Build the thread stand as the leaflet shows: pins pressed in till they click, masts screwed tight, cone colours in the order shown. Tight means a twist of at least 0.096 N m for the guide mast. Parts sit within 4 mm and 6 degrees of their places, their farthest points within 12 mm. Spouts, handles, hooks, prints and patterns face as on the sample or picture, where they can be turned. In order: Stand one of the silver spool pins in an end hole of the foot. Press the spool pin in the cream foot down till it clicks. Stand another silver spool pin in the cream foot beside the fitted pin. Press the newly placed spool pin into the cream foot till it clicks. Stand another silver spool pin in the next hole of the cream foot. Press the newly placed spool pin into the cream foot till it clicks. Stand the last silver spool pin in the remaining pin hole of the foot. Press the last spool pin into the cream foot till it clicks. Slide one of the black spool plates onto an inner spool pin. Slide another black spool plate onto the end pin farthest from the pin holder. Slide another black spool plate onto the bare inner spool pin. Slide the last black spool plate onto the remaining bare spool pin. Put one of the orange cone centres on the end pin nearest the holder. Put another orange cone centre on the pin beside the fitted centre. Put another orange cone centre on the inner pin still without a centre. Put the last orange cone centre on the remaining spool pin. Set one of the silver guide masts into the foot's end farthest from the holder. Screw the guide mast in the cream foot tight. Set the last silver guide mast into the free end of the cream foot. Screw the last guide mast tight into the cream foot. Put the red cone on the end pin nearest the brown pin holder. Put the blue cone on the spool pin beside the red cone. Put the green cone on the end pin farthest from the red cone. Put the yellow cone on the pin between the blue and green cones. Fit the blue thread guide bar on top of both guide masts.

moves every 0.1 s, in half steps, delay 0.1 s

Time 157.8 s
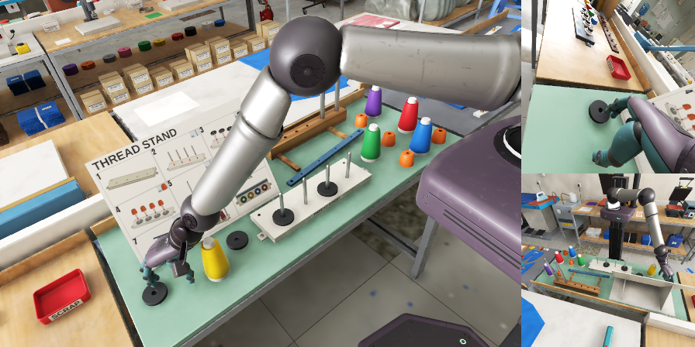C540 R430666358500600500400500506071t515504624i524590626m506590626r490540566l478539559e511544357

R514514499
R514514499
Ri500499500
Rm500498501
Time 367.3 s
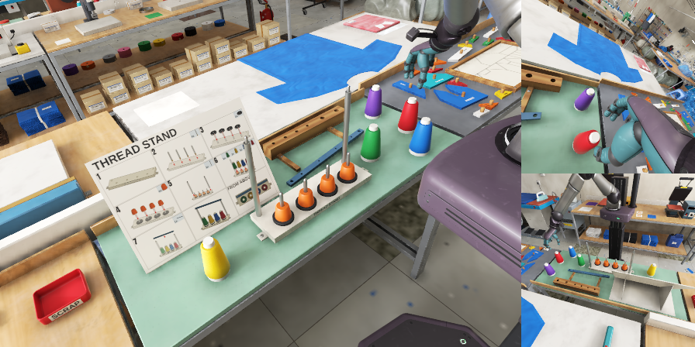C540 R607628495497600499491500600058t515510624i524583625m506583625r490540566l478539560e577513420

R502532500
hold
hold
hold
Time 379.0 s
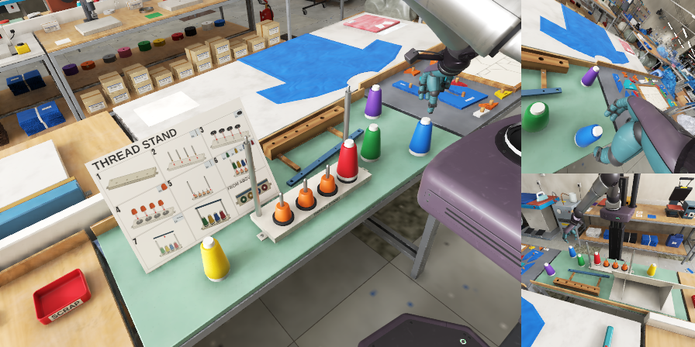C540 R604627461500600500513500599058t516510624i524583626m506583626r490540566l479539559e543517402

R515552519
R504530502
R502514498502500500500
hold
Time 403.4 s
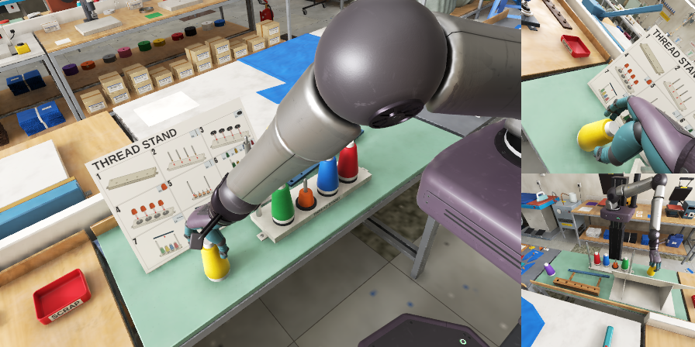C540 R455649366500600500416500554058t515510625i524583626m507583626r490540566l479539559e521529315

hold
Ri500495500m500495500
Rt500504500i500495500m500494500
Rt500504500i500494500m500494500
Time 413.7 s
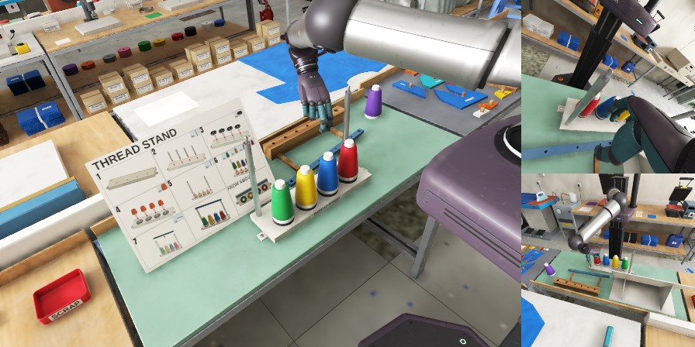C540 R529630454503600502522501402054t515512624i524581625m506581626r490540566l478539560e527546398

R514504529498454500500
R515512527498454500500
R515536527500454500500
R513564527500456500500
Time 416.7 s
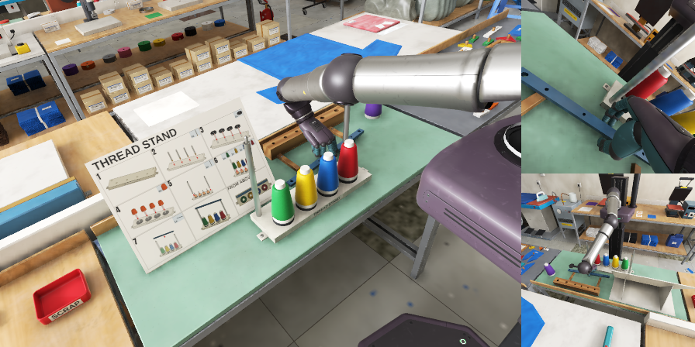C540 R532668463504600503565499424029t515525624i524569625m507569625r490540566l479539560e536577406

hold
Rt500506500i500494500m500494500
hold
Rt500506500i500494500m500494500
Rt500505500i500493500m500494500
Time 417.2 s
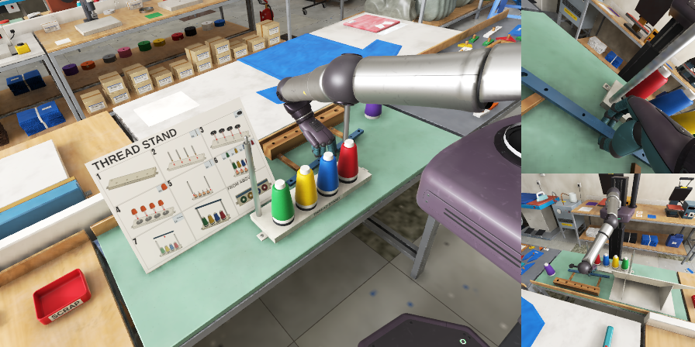C540 R532668463504600503565499424020t515530625i524564626m506564626r490540566l479539560e536577406

Rt500500499i500498500m500494500
Rt500504499i499497499m500498499
Rt501512497i499495498m500496498r500500498l500500498
Rt502519494i498493497m500494496r500500497l500500497
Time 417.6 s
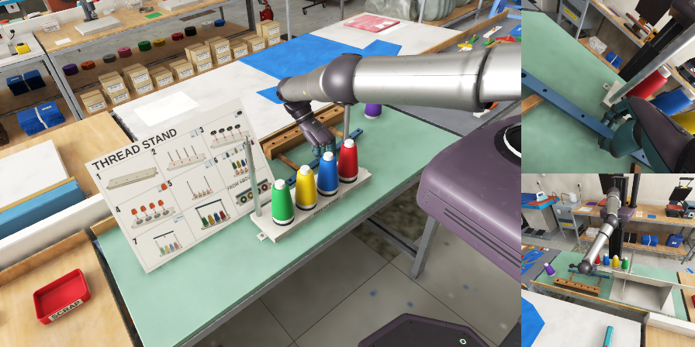C540 R532668463504600503565499424017t515529625i524561626m506561626r490540566l479539560e536577407

Rt502519494i499492497m500493496r500500497
Rt502519494i498490497m499491496r500500497l501500497
Rr500500497
Rr500500497l501501498
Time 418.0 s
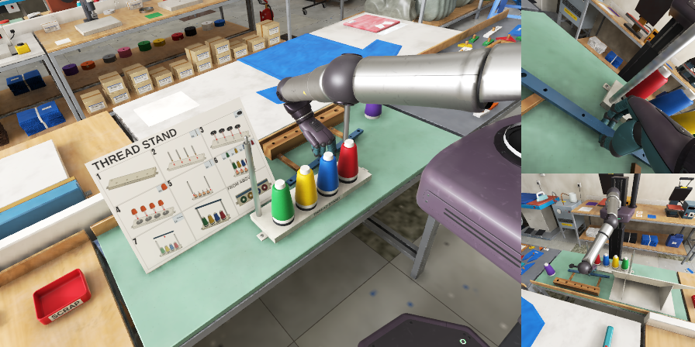C540 R532668463504600503565499424015t515532624i524562626m506562625r490540562l479539556e536577407

Rr500500497l500500498
hold
R504490500i499490497r500501497l500500498
R504474500
R502452502500500502500
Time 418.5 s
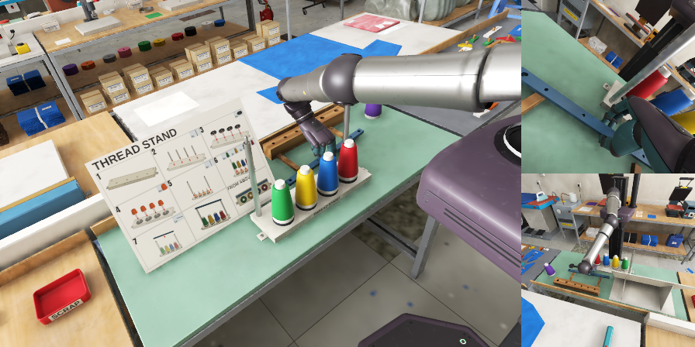C540 R532668463504600503565499424015t515532624i524561626m506561625r491540559l479539553e535577406

R498428506498500504500t501518494r499501498l500501499
R494406508
R493384512496500504500
R493370510498500504500r500502499l500501499
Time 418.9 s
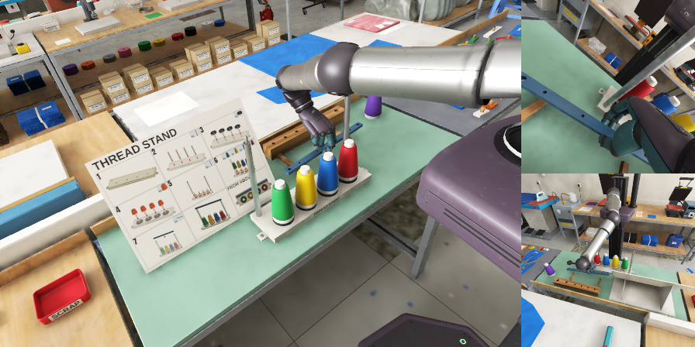C540 R532657464502600502565500424015t515532624i524561626m506561625r490541557l479540552e532570405

R498362506498500504500
R500360500
R502360498
R502362498
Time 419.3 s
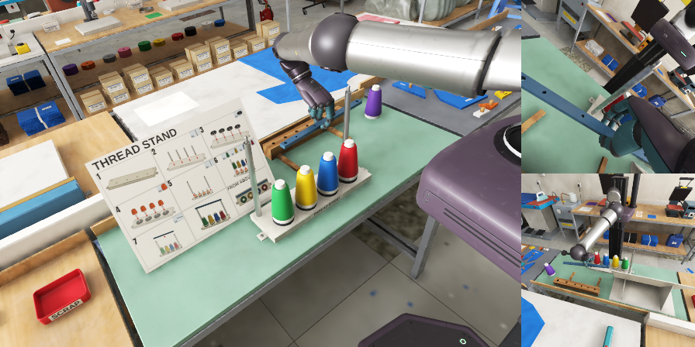C540 R530634465500600500565500424015t515532624i524561626m506562625r490543556l478541551e529556403

R504362500
R504362500
R504362498e520418499
R502378496500506500500e543400512
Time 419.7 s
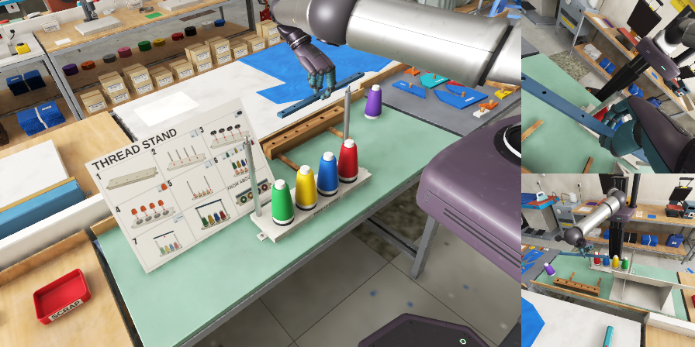C540 R530610465500600500565500424015t515532624i524561626m506562625r490543556l478541551e529542400

R500404492500516500500e566394532
R501428490500526500500e586402541
R497452486500538500500e578430538
R495472482500548500500e555458527
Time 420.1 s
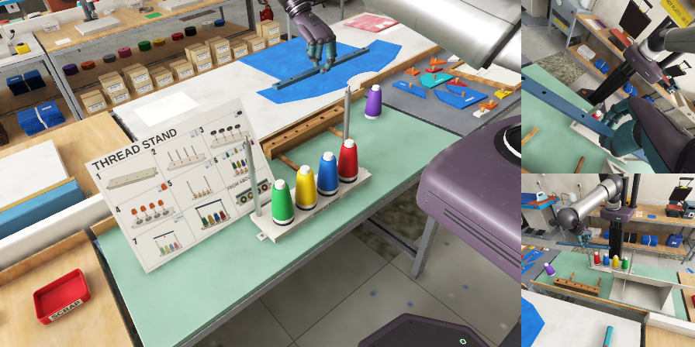C540 R530593464500600500559500419015t514532624i524561626m506562625r490543556l478541551e538525403

R491490475500556500500e531478516
R491498475500558500500
R493500476500558500500
R495498478500558502500
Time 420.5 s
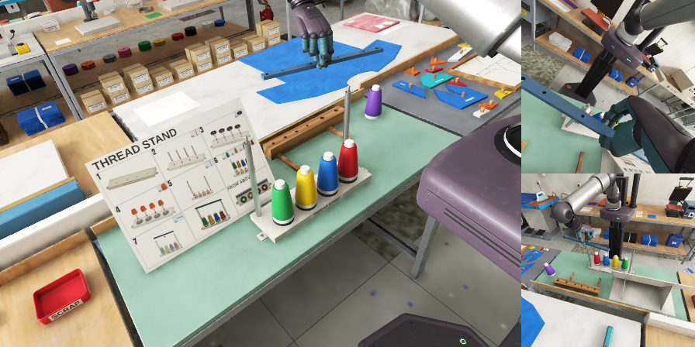C540 R528589461501600500531500405015t514532624i524561626m506562625r490543556l478541551e546518406

R495498476500560502500
R495498476500560502500
R493498476500558500500
R493498478500558500500
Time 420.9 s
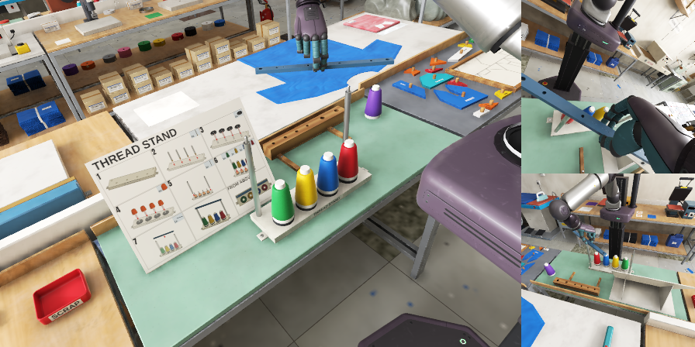C540 R527589457500600500496500400015t514532624i524561626m506562625r490543556l478541551e548513404

R493498478500558500500
R495498478500558502500
R495498476500558502500
R493498476500558502500
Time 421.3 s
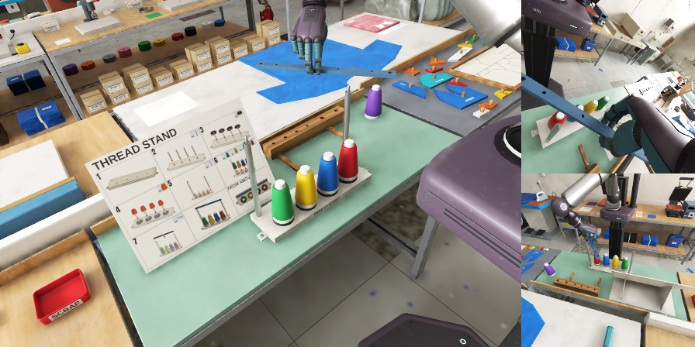C540 R525589454501600500462501408015t514532624i524561626m506562625r490543556l478541551e550507400

R493498476500558500500
R493498478500558500500
R493498478500558500500
R495498478500558500500
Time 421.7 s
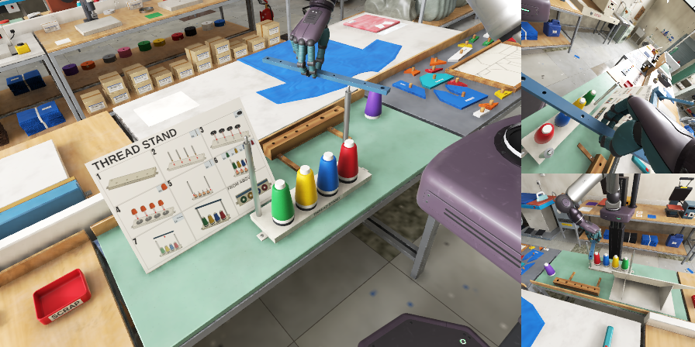C540 R524589450501600500432500427015t514532624i524561626m506562625r490543556l478541551e551500394

R495498476500558500500
R495498476500558500500
R493496476500558502500
R493496478500558500500t503518494l500501500
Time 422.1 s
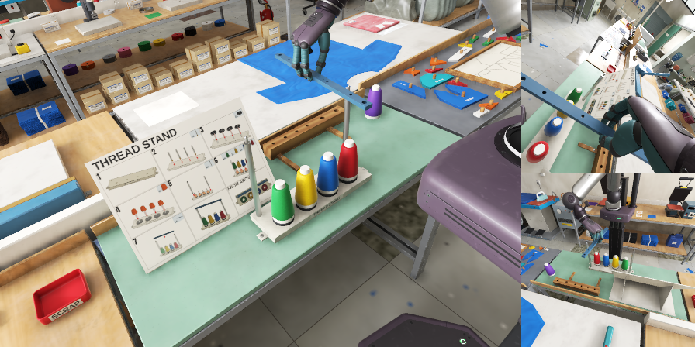C540 R522590446501600499411500455015t514532624i524561626m506562625r490543556l478541551e552493386

R493498478500558500500
R495498478502558500500
R495498476502558500500
R495498476502558500500
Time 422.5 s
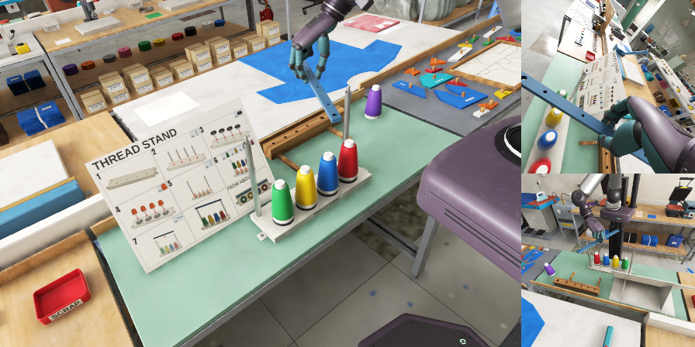C540 R521589442500600499401500489015t515532624i524561626m506561625r490543556l478542551e554488377

R493498476500558500500
R493498478500558500500
R493498478500558500500
R493498478500558500500
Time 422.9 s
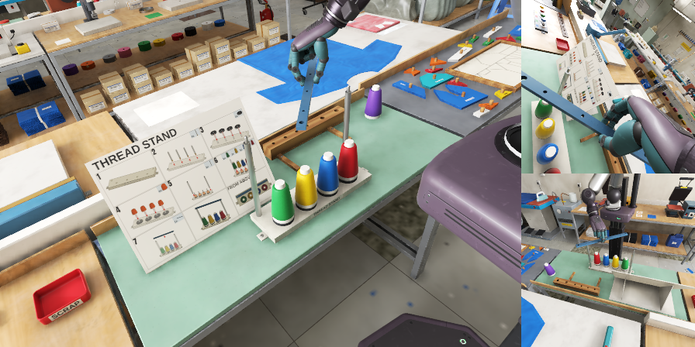C540 R519589438500600499403500524015t515532624i524561626m506561625r490543556l478542551e557483367

R495498478500558500500
R493496478500558500500
R497498484502542500500
R499496490502524500500
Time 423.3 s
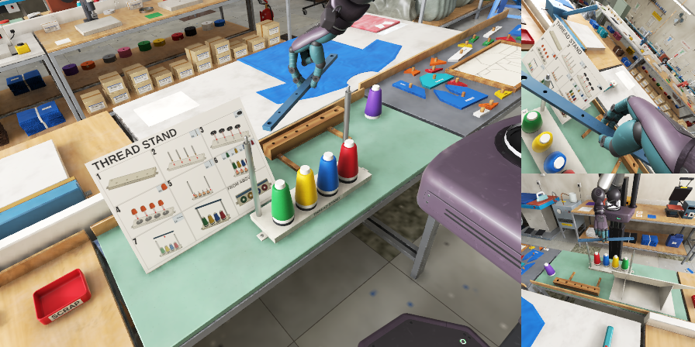C540 R518589434500600499417501556015t515532624i524561626m506561625r490543556l478542551e559480358

hold
hold
hold
R500500492500518500500
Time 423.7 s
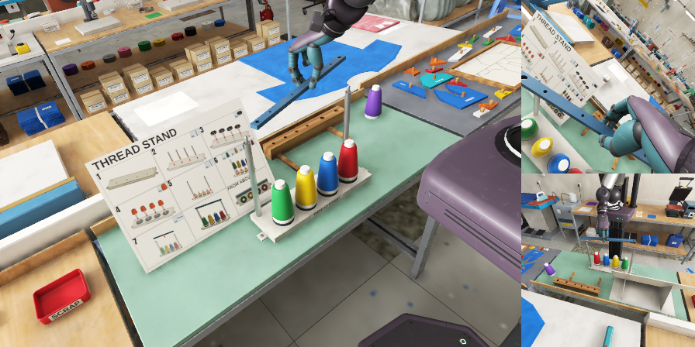C540 R517589433500600500424500565015t515532624i524561626m506561625r490543556l478542551e560479355

R497504484500534500500
R495520482500540500500
R497536486500532500500
R500544494500520500500
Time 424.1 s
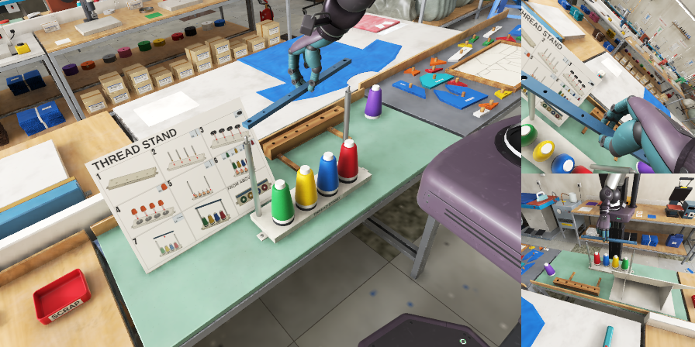C540 R516590431500600500435500576015t515532624i524561626m506561625r490543556l478542551e558480351

R504542498t501518494i498489496m500492497e490506530
R506528498
hold
hold
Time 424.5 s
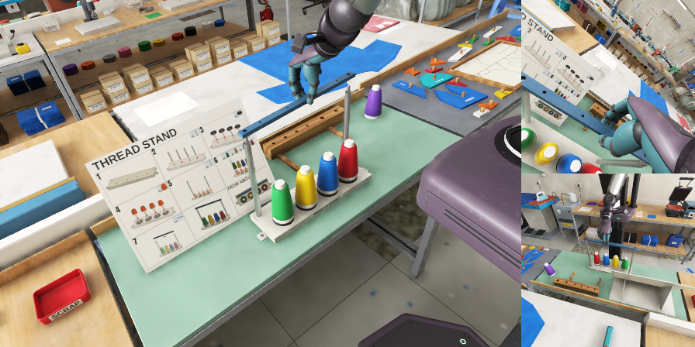C540 R516598431500600500442501581015t515532624i524561626m506562626r490543556l478542551e555481354

hold
hold
hold
hold
R502502500498504504500
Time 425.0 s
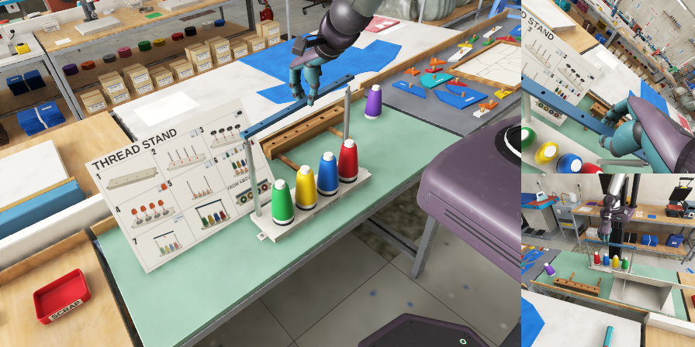C540 R516598431500600500441500581015t514532624i524561626m506562626r490543556l478542551e555481354

R500506500498506506500
R502512498498506506500
R502514498498504504500
R504514498
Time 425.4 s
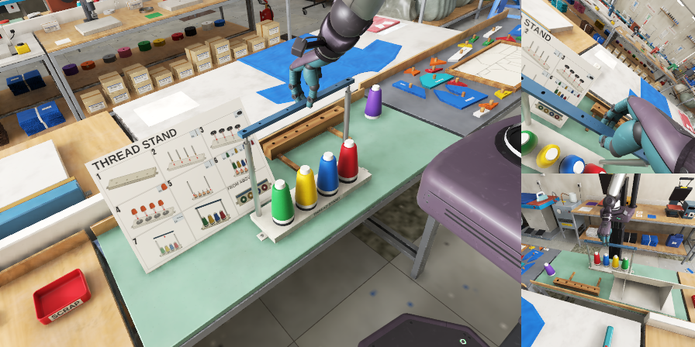C540 R516600431498600498444500583015t514532624i524561626m506562626r490543556l478542551e555482355

R502512500
hold
hold
hold
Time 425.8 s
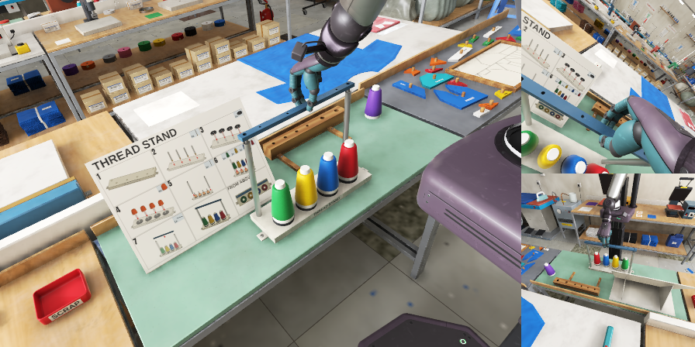C540 R516602431497600498444500583015t514532624i524561626m506562626r490543556l478542551e552483356

R504504498
R504508498t503518495
R504512498
R502510498
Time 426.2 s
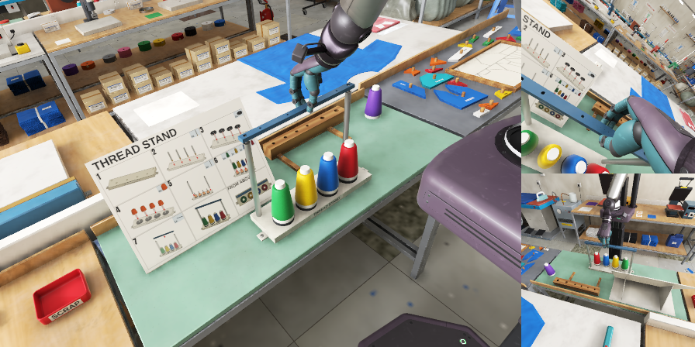C540 R516603431497600498444500583015t514531624i524561626m506562626r490543556l478542551e551484356

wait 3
Rt502514496i499492498m500494498
Rt501505499i500497499m500498499
Rt500499500i500501500m500501500
Rt500497500i500503500m500503500
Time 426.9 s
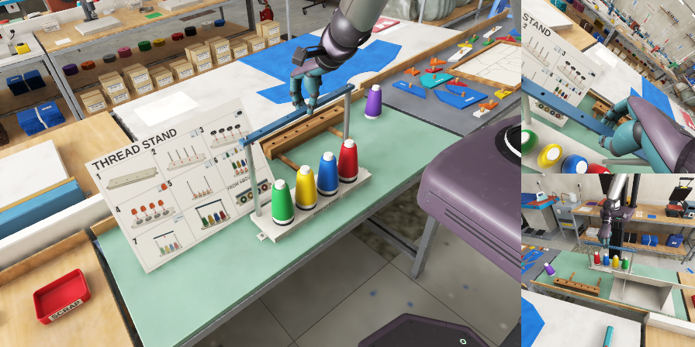C540 R516604430497600498444500583016t514530625i524561626m506562626r490543556l478542551e550485356

Rt500495500i500505500m500505500
Rt501492499i499509499m500509499r500498504l501498502
Rt501494500i499507500m500506500l500499503
Rt501497500r500498507l500499504
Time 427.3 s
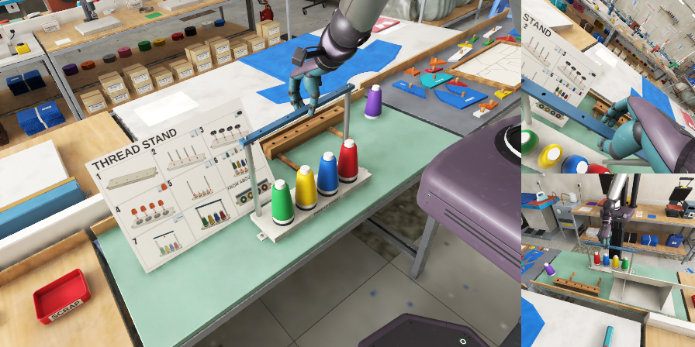C540 R516604430497600498444500583030t515524624i524568625m506569625r490542558l478541552e550485356

Ri500501500r500500504l500499503
R500492498t500501500r500500504l501498504
R496482494502498498500r500500502
R492470492r500500502l501499503
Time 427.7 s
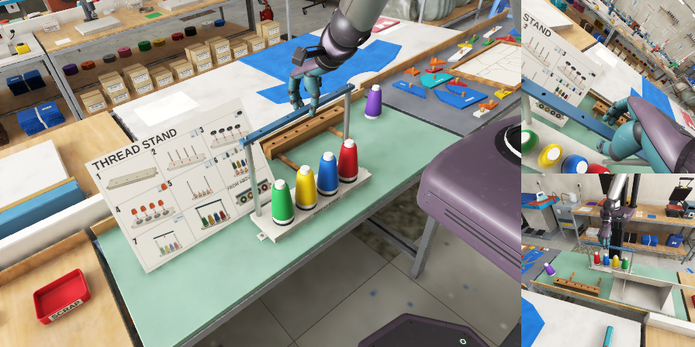C540 R515603430497600498444500583033t515523625i523571625m506571626r490541563l478539557e550485356

R489462489504496496500r500500502
R489462489
R492470492r500499501l500500501
R496482494502498498500
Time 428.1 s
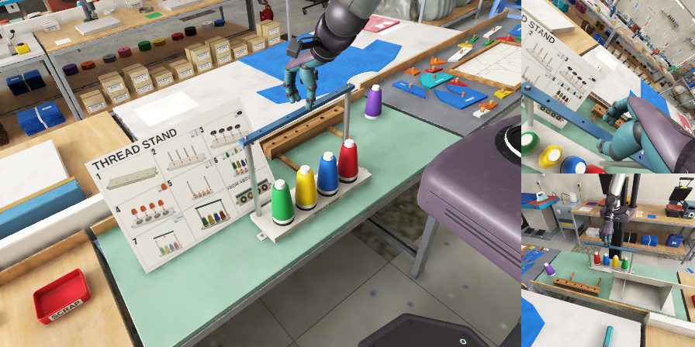C540 R513598429499600500443500582033t515523625i523571625m506571626r490541566l479539559e556481355

hold
hold
hold
R491500489t500506500i500496500m500494500
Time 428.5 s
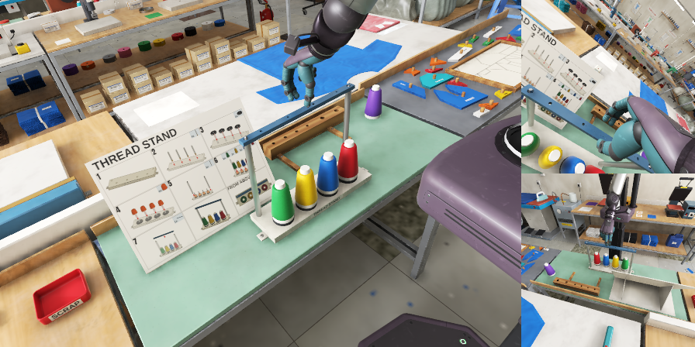C540 R513596428500600501442500581033t515523625i523571625m506571626r490540566l479539559e556481352

R473502478
R444502457t500506500i500495500m500494500
R421502439t500505500i500495500m500494500
R402500426t500505500i500495500m500494500
